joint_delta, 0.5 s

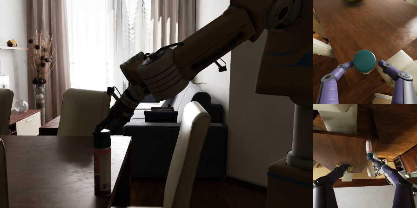R joints 112 -3 -110 102 -36 -17 54, 396 128 1149, 38 58 -72, -80 60 6, 87, tips 0 -52 146, 0 52 147. L joints 31 50 -37 100 -48 -56 -168, 506 391 976, 63 14 -76, 21 -98 -1, 62, tips 0 41 146, 0 -37 146. Torso joints 637. Camera -361 1024 1224, 70 -70 -14, -71 -71 1

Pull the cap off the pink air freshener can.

R500500500500500500500501t500500500i500500500 L513510437471584526466505t500501500i500496500
